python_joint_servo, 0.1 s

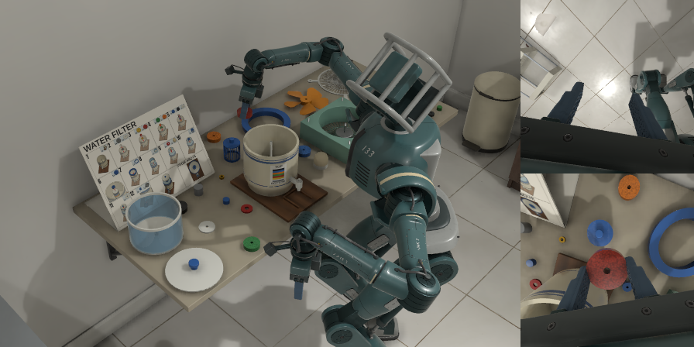R joints 109 73 -97 103 -90 92 -135, 456 -394 925, 18 -5 -98, -26 -97 0, 49. L joints 95 87 -77 119 99 -105 18, 339 397 926, 1 0 -100, -26 -97 0, 64. Torso joints 270. Base. Camera 513 1569 2297, -4 -76 -64, -100 5 0
right.servo_j([1.901, 1.271, -1.697, 1.804, -1.563, 1.602, -2.353])
right.gripper.move(0.049)
left.servo_j([1.652, 1.523, -1.346, 2.072, 1.724, -1.825, 0.306])
left.gripper.move(0.064)
torso.move(0.270)
base.move(0.000, 0.000, 0.000)

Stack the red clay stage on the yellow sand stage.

right.servo_j([1.987, 1.270, -1.710, 1.964, -1.499, 1.660, -2.192])
right.gripper.move(0.045)
left.servo_j([1.653, 1.522, -1.345, 2.072, 1.724, -1.826, 0.306])
